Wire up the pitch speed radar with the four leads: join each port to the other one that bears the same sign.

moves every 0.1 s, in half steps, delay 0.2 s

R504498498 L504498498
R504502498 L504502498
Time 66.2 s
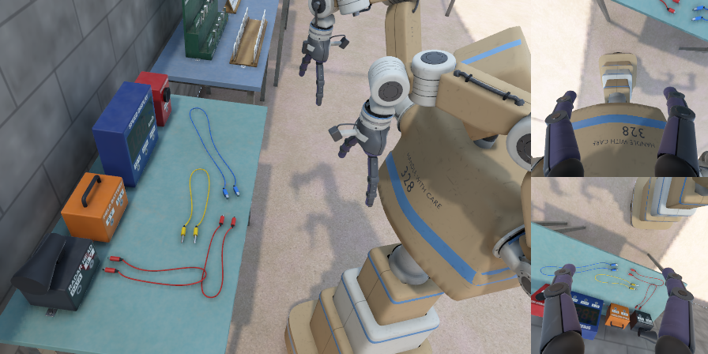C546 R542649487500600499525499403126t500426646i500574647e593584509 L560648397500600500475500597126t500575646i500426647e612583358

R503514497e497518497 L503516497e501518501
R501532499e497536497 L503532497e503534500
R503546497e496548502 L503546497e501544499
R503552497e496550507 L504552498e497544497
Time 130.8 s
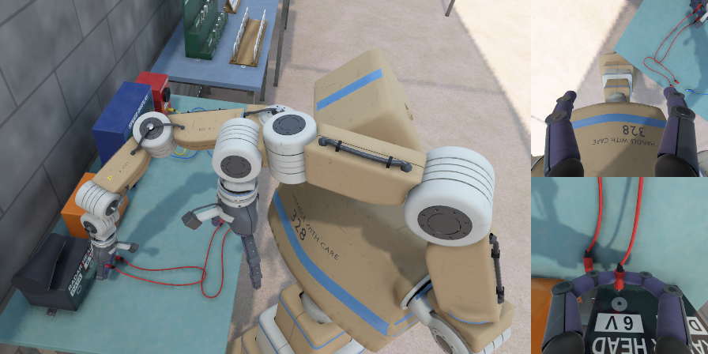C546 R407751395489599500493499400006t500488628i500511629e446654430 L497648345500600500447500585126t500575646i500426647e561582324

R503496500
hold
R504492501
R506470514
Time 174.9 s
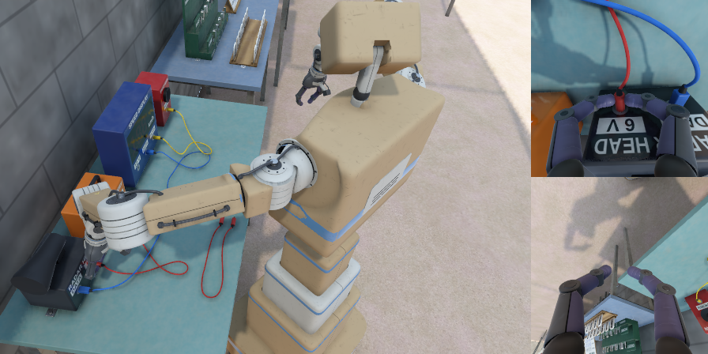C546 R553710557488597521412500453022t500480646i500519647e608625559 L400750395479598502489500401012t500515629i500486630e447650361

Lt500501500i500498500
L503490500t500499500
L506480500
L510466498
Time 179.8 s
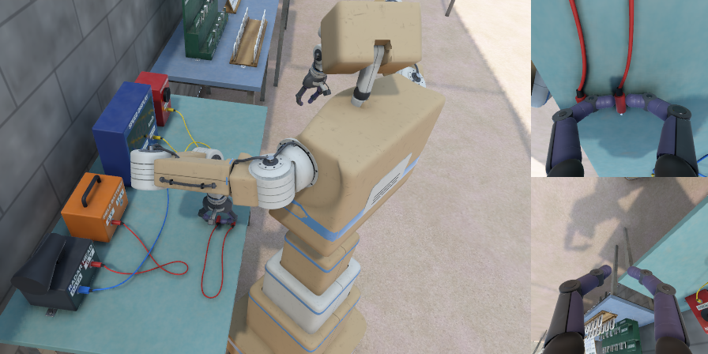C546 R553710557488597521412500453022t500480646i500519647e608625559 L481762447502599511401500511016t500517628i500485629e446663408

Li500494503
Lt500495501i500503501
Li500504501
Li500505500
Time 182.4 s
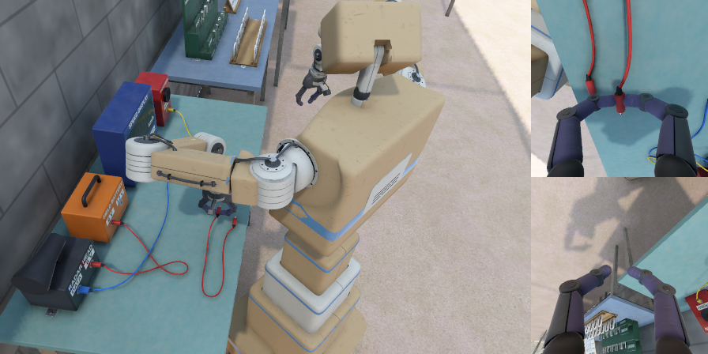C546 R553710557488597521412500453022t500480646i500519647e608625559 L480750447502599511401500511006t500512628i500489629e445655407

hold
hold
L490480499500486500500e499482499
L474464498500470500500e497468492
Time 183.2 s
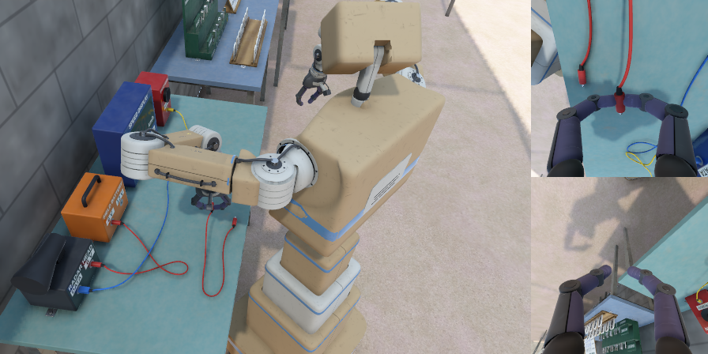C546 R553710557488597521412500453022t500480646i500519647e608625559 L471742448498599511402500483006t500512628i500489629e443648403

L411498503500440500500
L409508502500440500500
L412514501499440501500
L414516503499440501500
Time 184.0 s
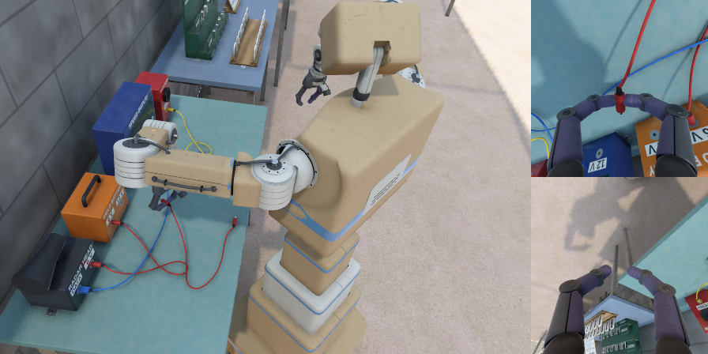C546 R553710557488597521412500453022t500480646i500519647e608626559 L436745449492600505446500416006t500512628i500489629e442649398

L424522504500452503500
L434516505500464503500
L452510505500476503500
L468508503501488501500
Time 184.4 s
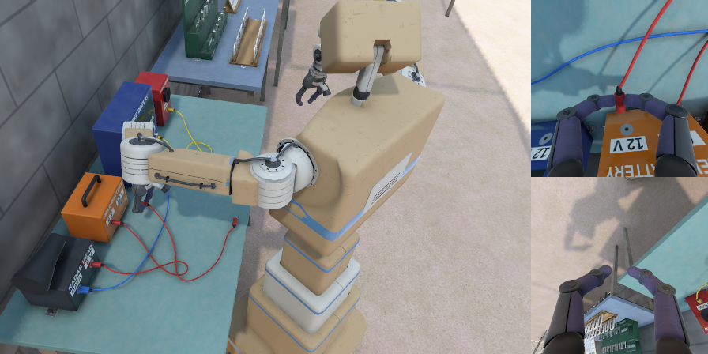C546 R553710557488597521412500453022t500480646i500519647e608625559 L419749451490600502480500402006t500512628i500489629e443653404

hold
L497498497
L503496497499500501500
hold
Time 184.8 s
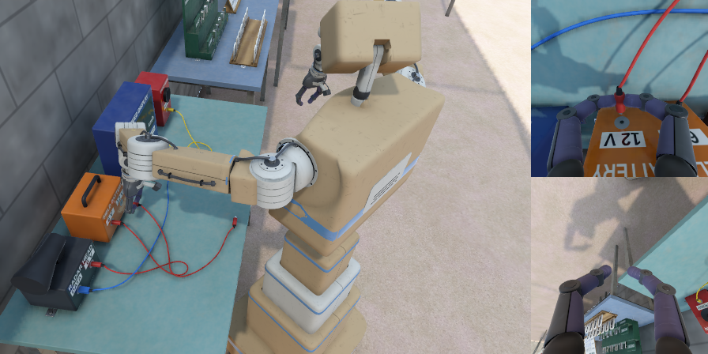C546 R553710557488597521412500453022t500480646i500519647e608625559 L413751451490600501488500401006t500512628i500489629e445656409

hold
L492498500501502501500
L482498499
L479498500
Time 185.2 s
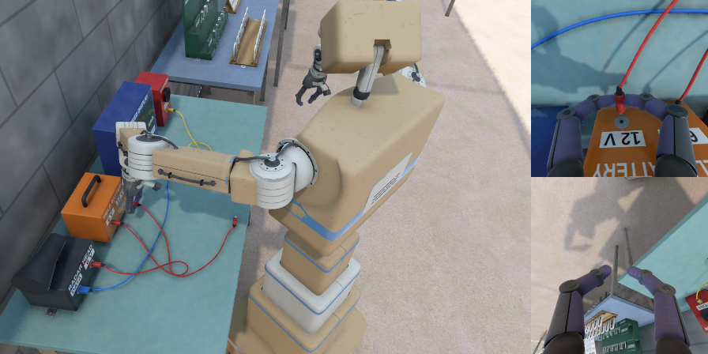C546 R553710557488597521412500453022t500480646i500519647e608625559 L413751451490599501488500401006t500512628i500489629e445656410

L483496501
L489496501500502503500
L490496499500502506500
L487494499500500508500
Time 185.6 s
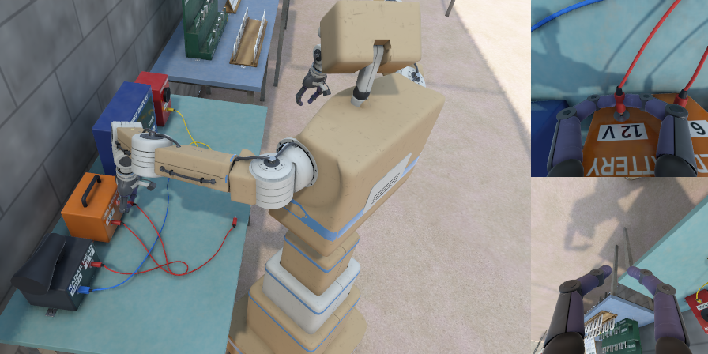C546 R553710557488597521412500453022t500480646i500519647e608625559 L408751452489599501487500401006t500512628i500489629e446657413

L486494501502500510500
L483494501502500513500
L482494499502500513500
L479492500502500510500
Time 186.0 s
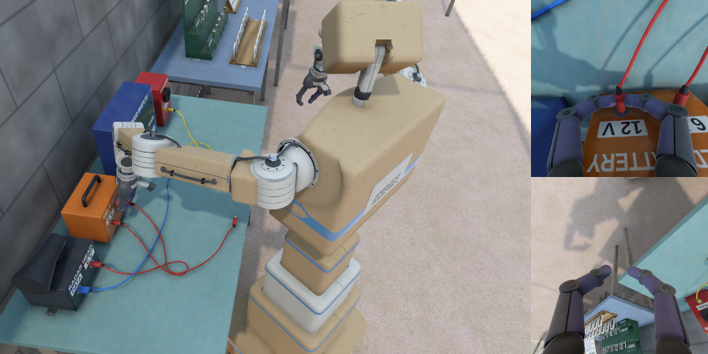C546 R554710557488597521412500453022t500480646i500519647e608625559 L407751452484599502486500401006t500512628i500489629e446657412

L476492500
L482494499
L483494501502498504500
hold
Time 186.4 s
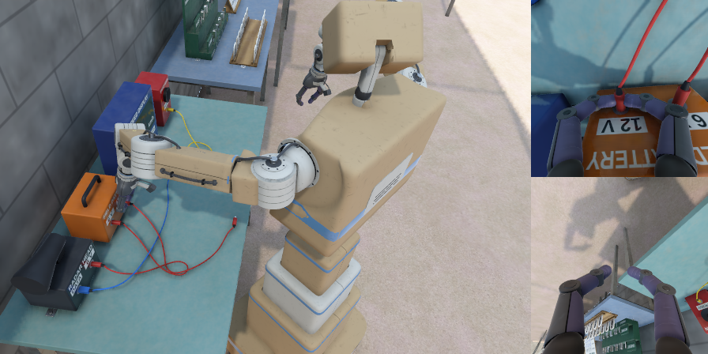C546 R554710557488597521412500453022t500480646i500519647e608625559 L405751452480598502486499401006t500512628i500489629e446657411

hold
L493494499
L501494499
L504494498
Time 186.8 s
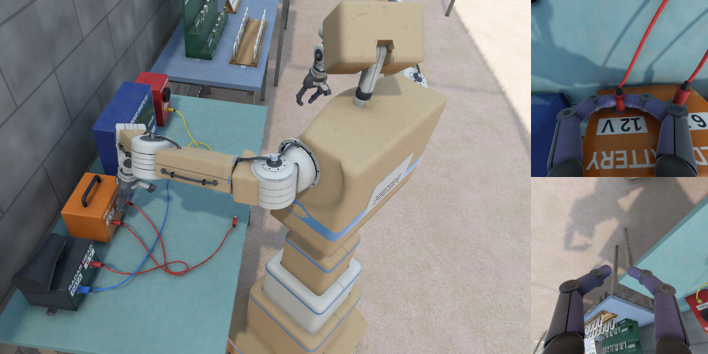C546 R554710557488597521412500453022t500480646i500519647e608625559 L405751452478598502486499401006t500512628i500489629e446657410

L507494498
L507494498
hold
hold
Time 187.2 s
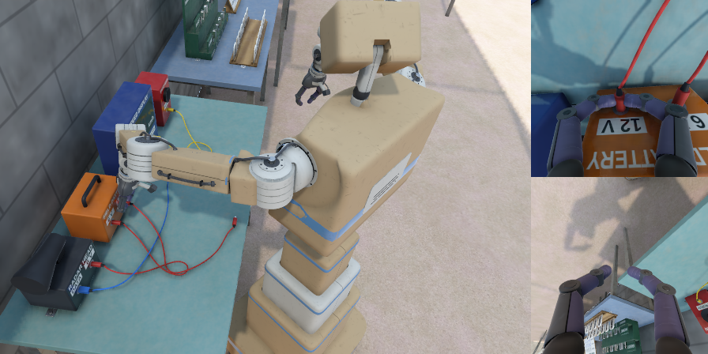C546 R553710558488597521412500453022t500480646i500519647e608625559 L406751452478598502487500401006t500512628i500489629e445656409

Lt500489493i500518489
Lt500500499i500501500
Lt500502500i500499500
Lt500503499i500497499
Lt500506500i500493499
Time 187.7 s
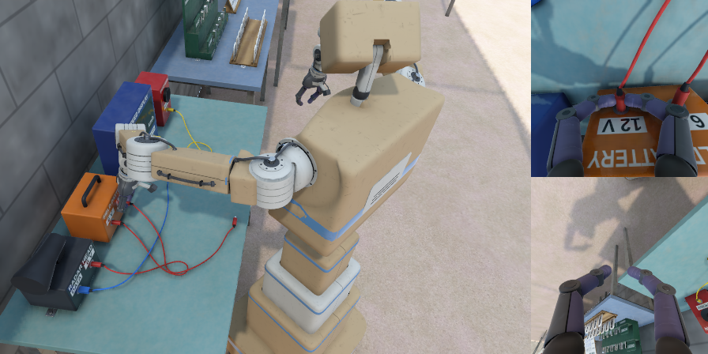C546 R553710557488597521412500453022t500480646i500519647e608625559 L406750452478598503487500401009t500514629i500488630e445656409

Lt500506501i500492500
Lt500503501i500495501
Lt500500501
L503490497
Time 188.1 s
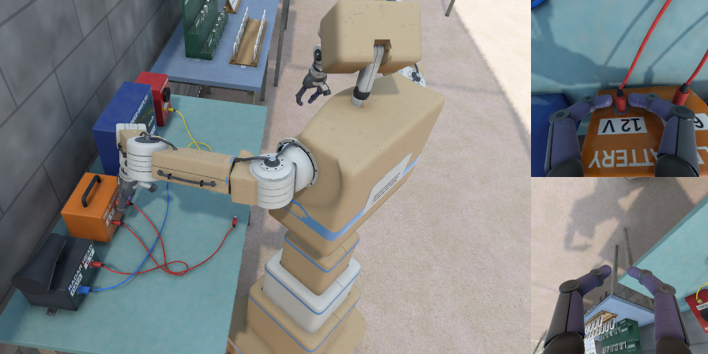C546 R553710557488597521412500453022t500480646i500519647e608625559 L406750452478598503487500401023t500521629i500481630e445656408

L506480497
L508466497
L513452498
L535452494500508497500
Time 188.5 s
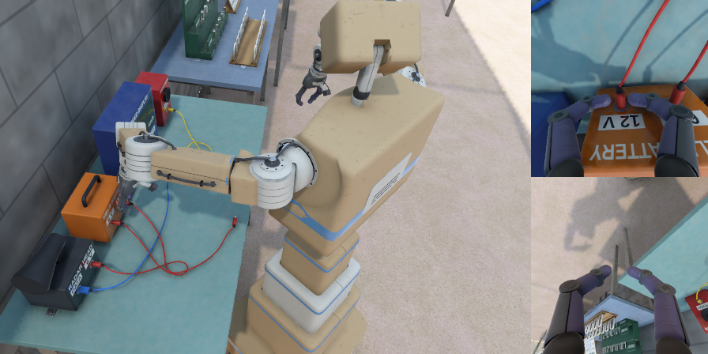C546 R553710557488597521412500453022t500480646i500519647e608625559 L407748452478598503487500401023t500520630i500481630e445655408

L569464490500520497500e490472464
L598476487500536497500e491476454
L610480486498548496500e494480459
L611480488498558496500
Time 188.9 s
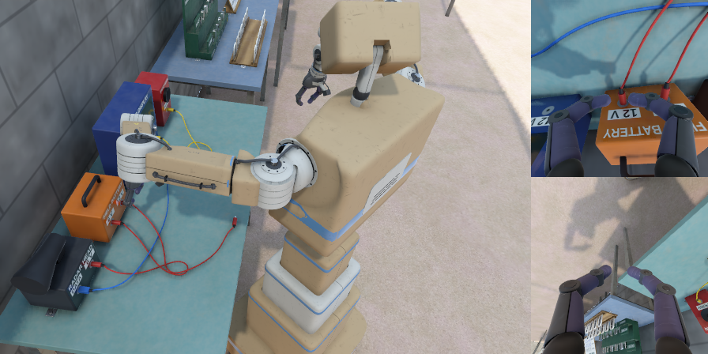C546 R553710557488597521412500453022t500480646i500519647e608626559 L419740451479598506474500404023t500520630i500481630e442648399

L613486489497560494500
L613490489497560494500
L616490489497562494500
L614492490497562494500
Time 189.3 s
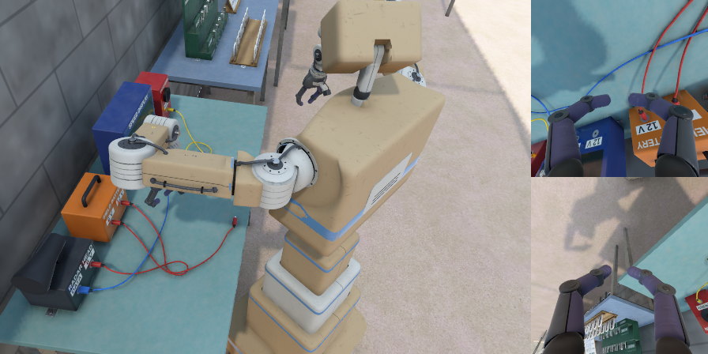C546 R553710557488597521412500453022t500480646i500519647e608625559 L439737449484598511441500419023t500520630i500481630e442646394

L614496490496562496500e503496530
L614502490496562496500e503500541
L613508492496560496500e507508552
L610520492496560496500e511520562
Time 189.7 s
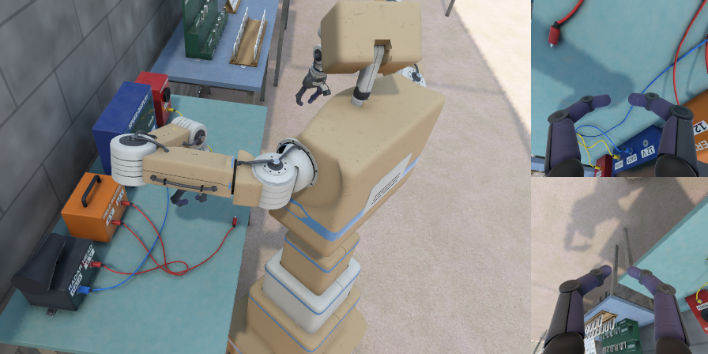C546 R553710557488597521412500453022t500480646i500519647e608625559 L462736447492599514413500452023t500520630i500481630e442645396

L604536492496558499500
L592550491496552499500
L573554494496542499500
L551552495499530499500
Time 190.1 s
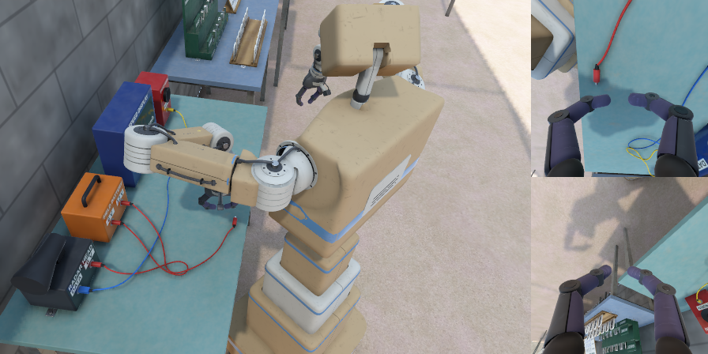C546 R553710557488597521412500453022t500480646i500519647e608626559 L484742446499599513400500492023t500520630i500481630e444649409

L532542497500518500500
L517524496500508500500
L506510497
hold
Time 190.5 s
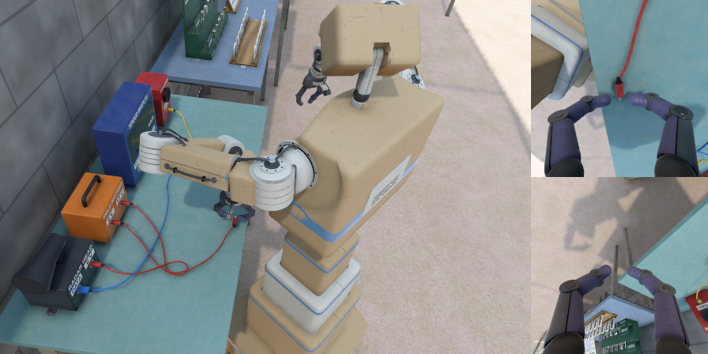C546 R553710557488597521412500453022t500480646i500519647e608626559 L494752445501599511401500511023t500520630i500481630e449660418

L500498497
hold
L500502500501498499500
L499510501501494499500
L497518503500494500500
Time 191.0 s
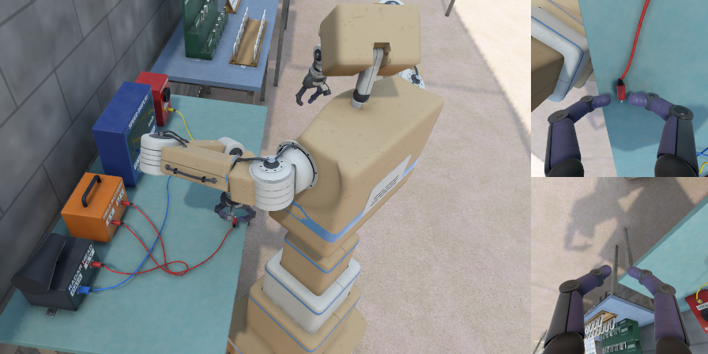C546 R553710557488597521412500453022t500480646i500519647e609626559 L494753445501599511401500512023t500520630i500481630e449661418

L499524501500494500500
L500526500
L500524500
L501518499
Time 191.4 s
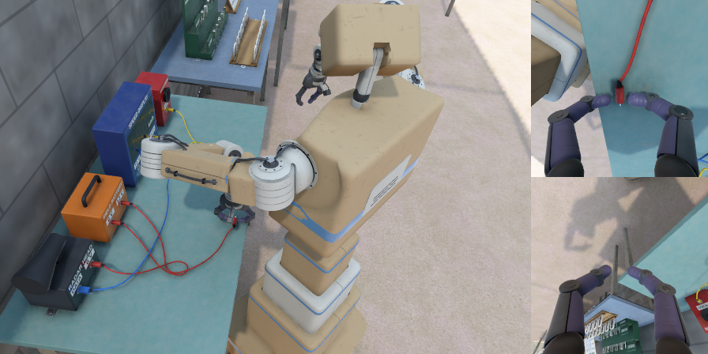C546 R553710558488597521412500453022t500480646i500519647e609626559 L494757446502599511400501508023t500520630i500481630e449664417

L500510497
L500506497t500494500i500505500
Lt500495500
hold
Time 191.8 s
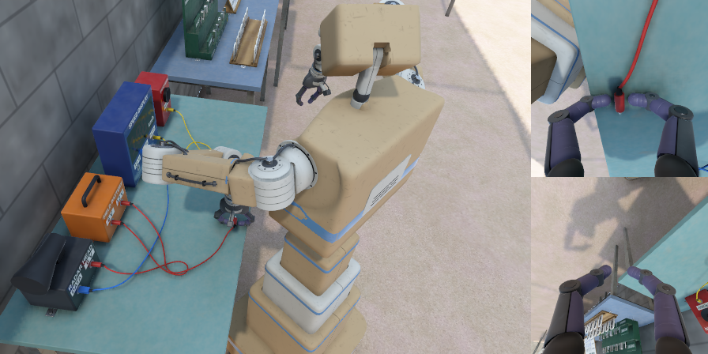C546 R553710557488597521412500453022t500480646i500519647e609626559 L494761446502599511400501507022t500519630i500481630e450667416

Lt500498501i500504501
Li500504501
Lt500501501i500499501
Lt500494496i500511493
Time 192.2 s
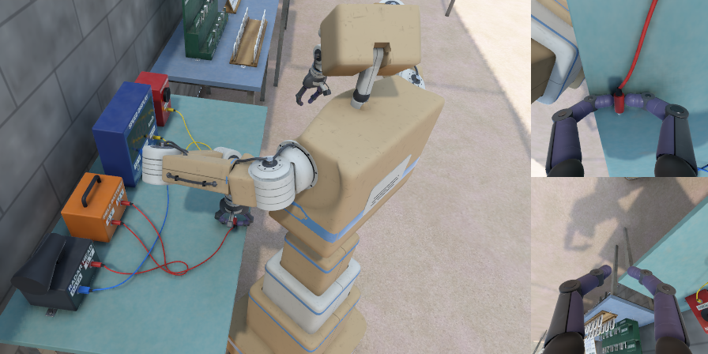C546 R553710558488597521412500453022t500480646i500519647e608626559 L493761446501599511400501507012t500514629i500485630e450668416

Lt500486490i500523484
Lt500481485i500530475
Lt500481487i500528478
L501492499t500480487i500529478
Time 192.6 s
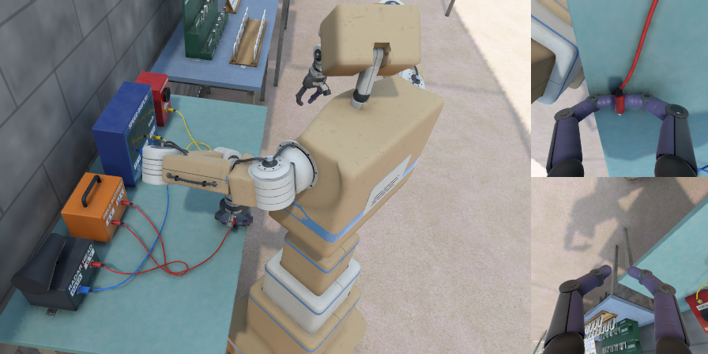C546 R553710558488597521412500453022t500480646i500519647e608626559 L493762446501599511400501507008t500513628i500489628e450668416

L501484499
L501456499
L501412499i500530477
L500396497
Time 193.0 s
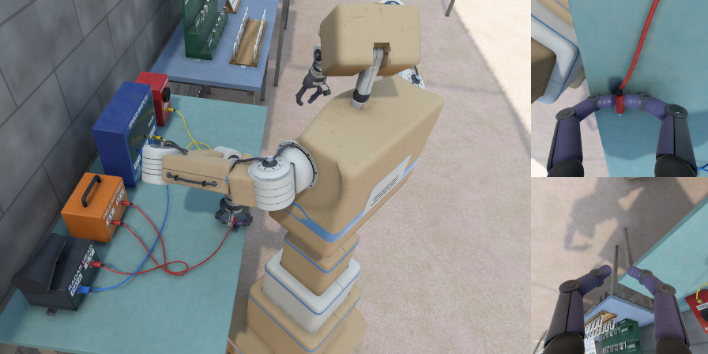C546 R553710557488597521412500453022t500480646i500519647e608626559 L494760446502599511400501507006t500512628i500489629e450667416

L500414497e498424511
L500446497
hold
hold
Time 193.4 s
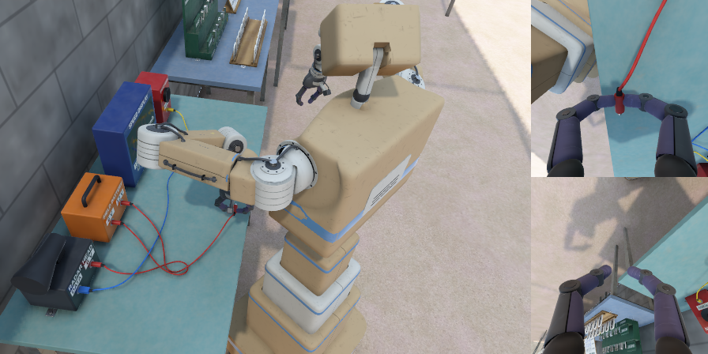C546 R554710557488597521412500453022t500480646i500519647e608626559 L493743446501599512400501507006t500512628i500489629e448653418

hold
hold
B502499500
B509494500
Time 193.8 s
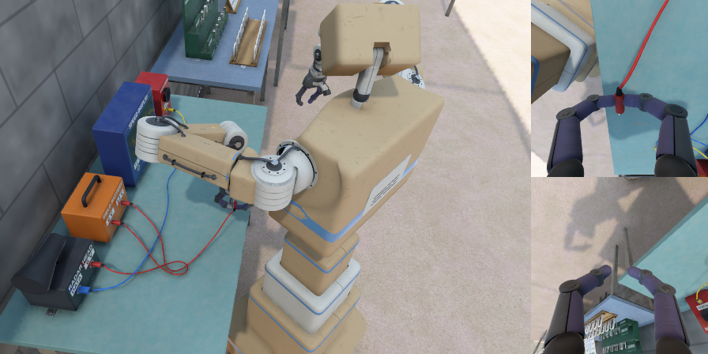C546 R553710557488597521412500453022t500480646i500519647e608626559 L493740446502599511400501507006t500512628i500489629e448650419

B519489501
L500498503 B528483501
B534479501
B538477501
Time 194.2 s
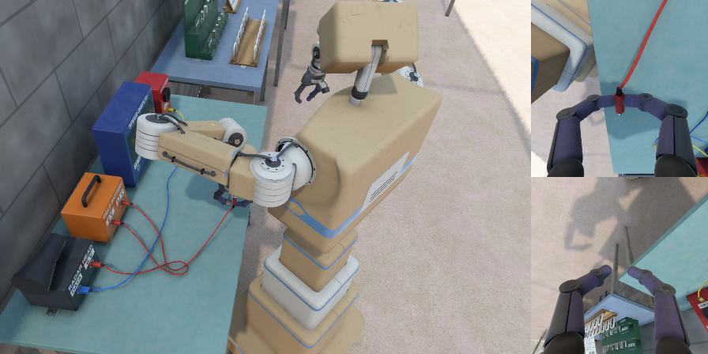C546 R552710562488597522412500453022t500480646i500519647e607626563 L492740451502599512400501507006t500512628i500489629e447650423

B538477502
B537478502
B532481501
B524485501
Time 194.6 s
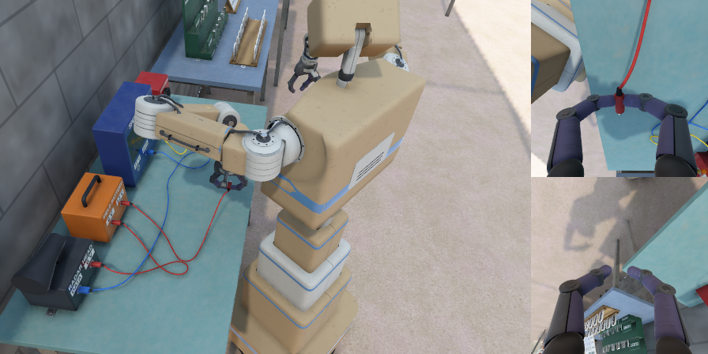C546 R546710581488597521412500453022t500480646i500519647e602626580 L487740469502599511400501507006t500512628i500489629e443650439

B514491501
hold
hold
hold
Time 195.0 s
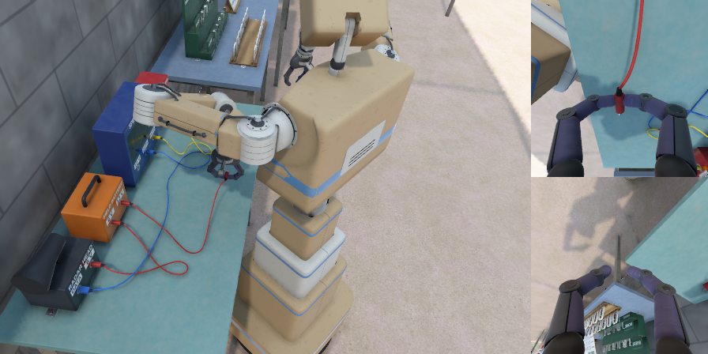C546 R543710591488597521412499452022t500480646i500519647e598626592 L484740479502599511400501507006t500512628i500489629e439650451

hold
hold
hold
hold
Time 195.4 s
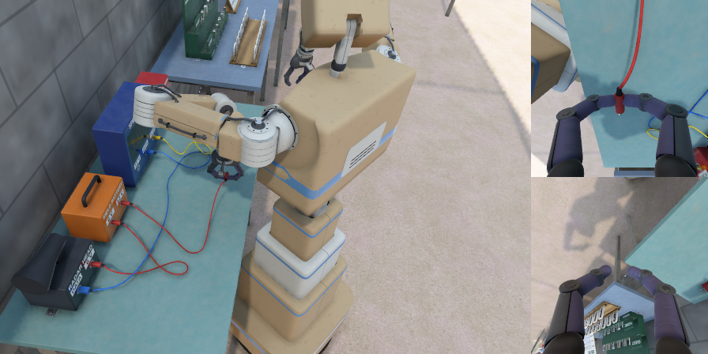C546 R543710590488597521412500452022t500480646i500519647e598626592 L484740478501599511400501507006t500512628i500489629e439650451

hold
L479492502500484500500
L455486508500466500500
L430488515500450500500
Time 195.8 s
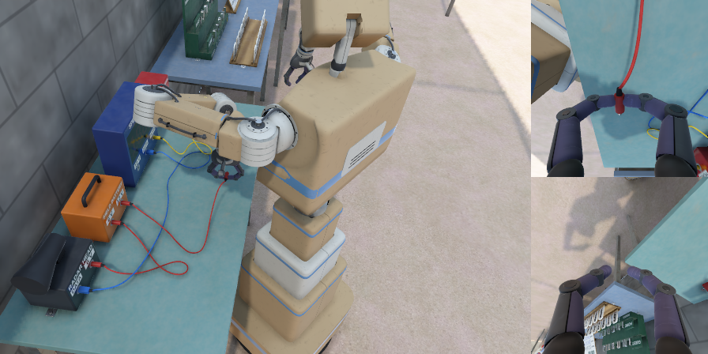C546 R543710590488597521412500452022t500480646i500519647e598626592 L484740478501599511400501506006t500512628i500489629e439650451

L416496518500440500500
L406504523500434500500
L405510524501432501500
L406514523500432503500
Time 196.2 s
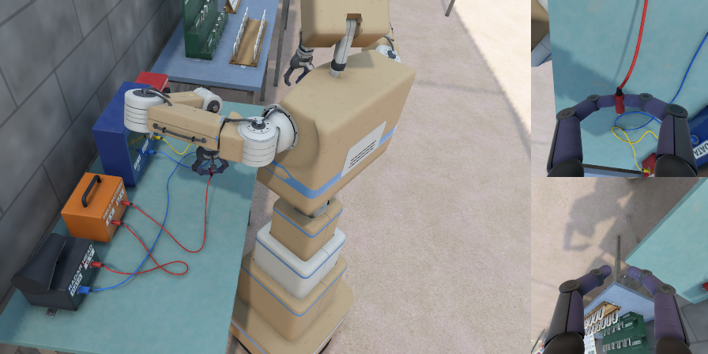C546 R543710590488597521412500452022t500480646i500519647e598626592 L468739482498599510405501468006t500512628i500489629e436648442

L408516521499432501500
L406518520500432500500e500508500
L403520520501432501500e503512511
L403522517500432503500e507516520
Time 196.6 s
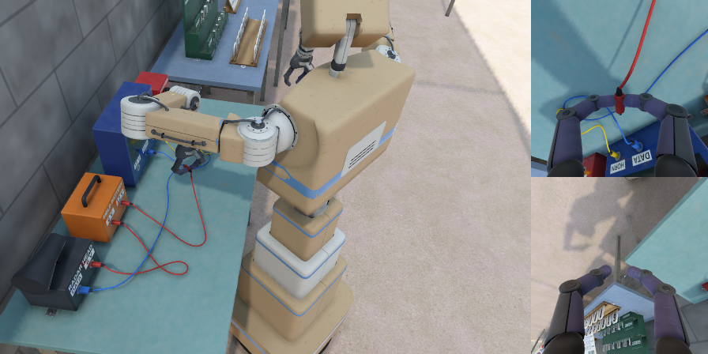C546 R543710590488597521412500452022t500480646i500519647e598626592 L448743487493600507432500427006t500512628i500489629e435650438

L409522514500438503500e508518524
L414522511501446501500
L428518508501456501500
L446512505500472503500
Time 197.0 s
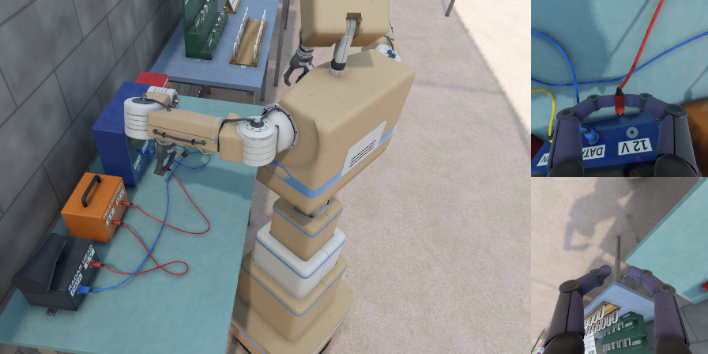C546 R543710590488597521412500452022t500480646i500519647e598626592 L426749491491600502477500403006t500512628i500489629e436654442

L465508503500486503500
L483502501
L496498499501498501500
hold
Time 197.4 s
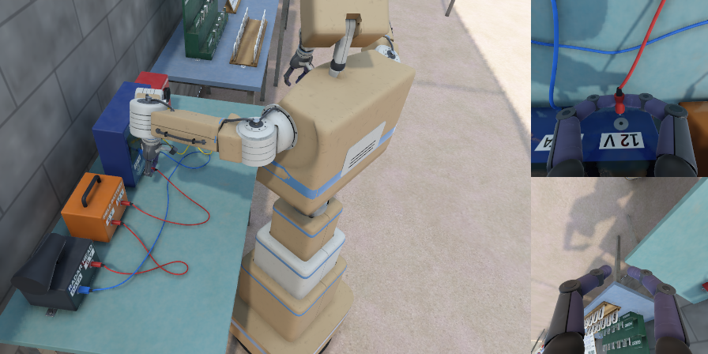C546 R543710590488597521412500452022t500480646i500519647e598626592 L417751492490599501490500400006t500512628i500489629e438656445

hold
L491498498500502500500
L482498499
L479498500500502500500
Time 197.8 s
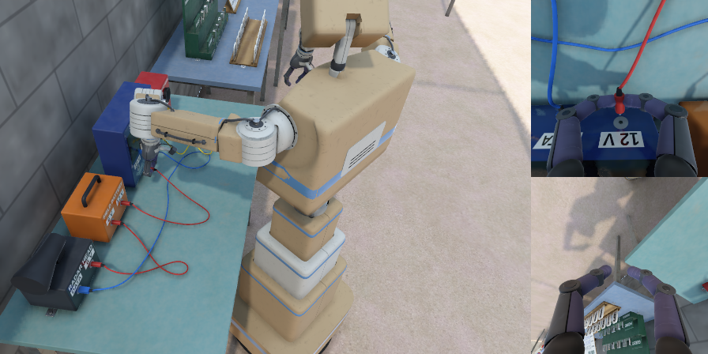C546 R543710590488597521412500452022t500480646i500519647e598626592 L417751492489599501491500400006t500512628i500489629e438656445

L482496499
L486496498500502503500
L489496498500500506500
L489496501500500508500
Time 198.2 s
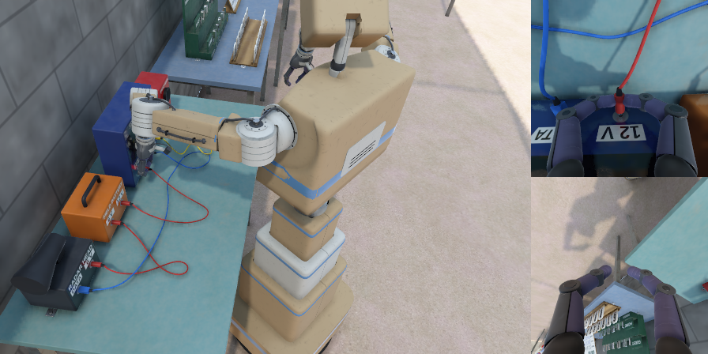C546 R543710590488597521412500452022t500480646i500519647e598626592 L413751493490599501489500401006t500512628i500489629e438656447

L487494499501500511500
L484494499502500513500
L482494499502498513500
L482494499
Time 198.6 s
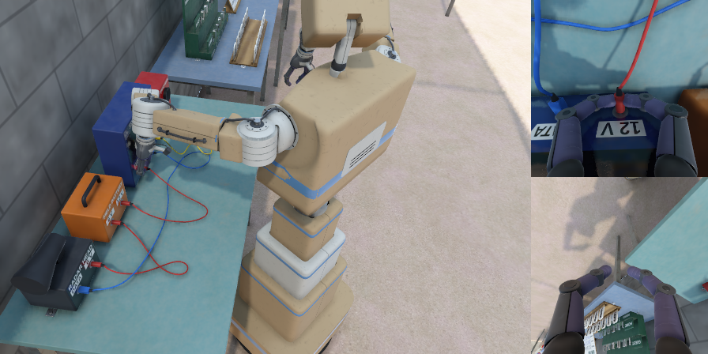C546 R544710590488597521412500452022t500480646i500519647e598626592 L411751493484599501489500401006t500512628i500489629e438656447

L482494499500500506500
hold
hold
L482494499501498501500
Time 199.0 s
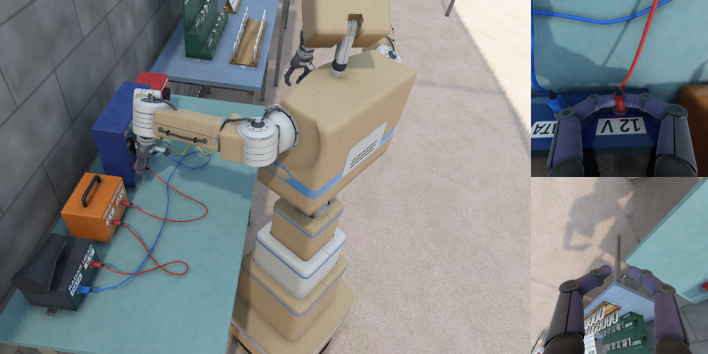C546 R544710590488597521412499452022t500480646i500519647e598626592 L410751493479598502489499401006t500512628i500489629e438656447

hold
L484494499
L491494498
L500494497
L506494497
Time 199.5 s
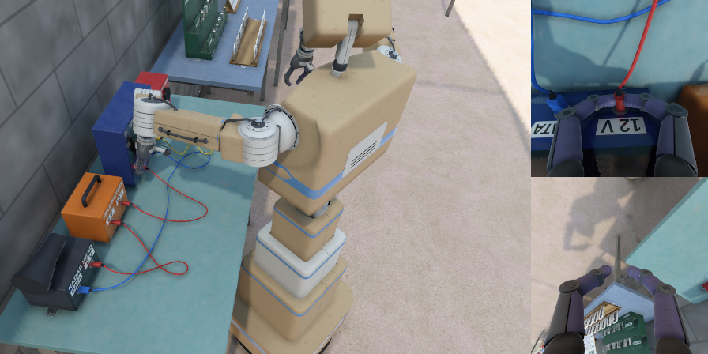C546 R544710590488597521412500452022t500480646i500519647e598626592 L410751493479598502489499401006t500512628i500489629e438656447

L508494497
hold
Lt500481486i500530475
hold
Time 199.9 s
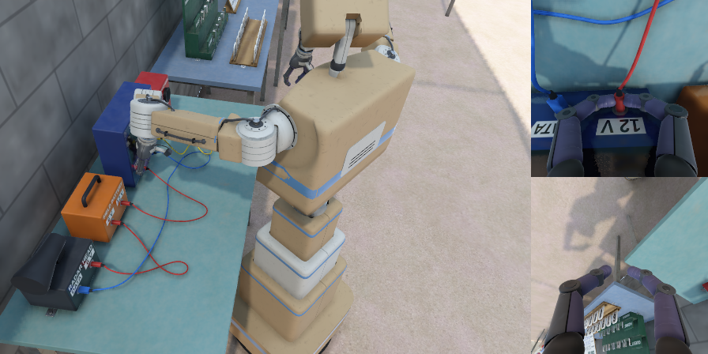C546 R543710590488597521412500452022t500480646i500519647e598626592 L410751493479598502489500401006t500512628i500489629e438656446

hold
L503496497
hold
hold
hold
